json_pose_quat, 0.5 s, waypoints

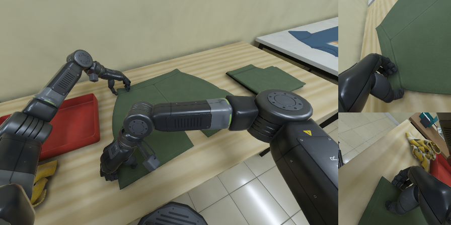R 254 203 16, 0 0 -100, -64 77 0, 44, tips 15 17 124, 21 76 125, 4 77 125, -12 77 122, -28 79 109. L 627 383 17, 2 2 -100, -69 73 0, 45, tips 15 -17 124, 21 -76 125, 4 -76 125, -12 -77 122, -27 -79 109. Base. Head 11 40. Camera 160 20 456, 63 15 -76, 20 -98 -3
{"right": {"position": [0.254, 0.203, 0.016], "rotation": [0.001, 0.338, -0.941, -0.001], "gripper": 0.044, "thumb": [0.015, 0.017, 0.124], "index": [0.021, 0.076, 0.125], "middle": [0.004, 0.077, 0.125], "ring": [-0.012, 0.077, 0.122], "little": [-0.028, 0.079, 0.109]}, "left": {"position": [0.627, 0.383, 0.017], "rotation": [0.012, -0.370, 0.929, 0.006], "gripper": 0.045, "thumb": [0.015, -0.017, 0.124], "index": [0.021, -0.076, 0.125], "middle": [0.004, -0.076, 0.125], "ring": [-0.012, -0.077, 0.122], "little": [-0.027, -0.079, 0.109]}, "base": [0.000, 0.000, 0.000], "head": [0.200, 0.699]}

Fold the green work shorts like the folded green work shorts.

{"right": {"position": [0.254, 0.202, 0.012], "thumb": [0.015, 0.016, 0.125], "little": [-0.027, 0.080, 0.109]}, "left": {"position": [0.627, 0.382, 0.012], "rotation": [0.012, -0.370, 0.929, 0.005], "thumb": [0.015, -0.016, 0.124], "index": [0.021, -0.077, 0.125], "middle": [0.004, -0.078, 0.125], "ring": [-0.012, -0.078, 0.122]}, "head": [0.198, 0.702]}
